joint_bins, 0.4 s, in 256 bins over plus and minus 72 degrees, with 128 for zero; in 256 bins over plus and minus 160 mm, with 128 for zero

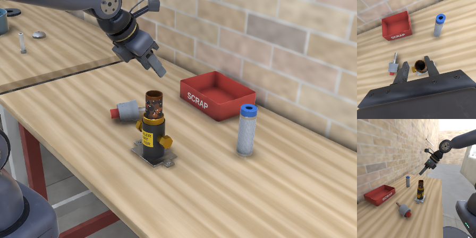R joints 15 2 107 1 34 0, 470 -111 1092, 58 -15 -80, -27 -96 -1, 43. Torso joints 490. Base. Camera -315 -719 1509, 72 49 -49, 57 -82 2

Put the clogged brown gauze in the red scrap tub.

128 128 128 128 128 128 139 128 128 128 128
